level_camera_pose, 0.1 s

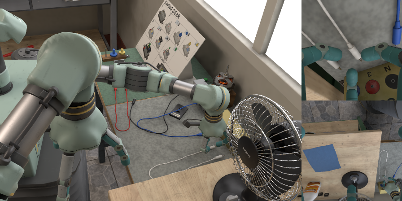R -96 484 368, -1 100 0, 24 0 97, 142, tips 0 -82 147, 71 41 147, -71 41 147. L 279 854 770, 15 99 4, -41 3 91, 32, tips 0 24 133, 21 -12 133, -21 -12 133. Camera 881, 4 65 76, 100 -7 0
R476621342499600500524500597142t500500500i500500500m500500500 L570714442515599504459503591032t500500500i500500500m500500500

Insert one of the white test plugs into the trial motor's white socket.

L570719442515599504459503591033
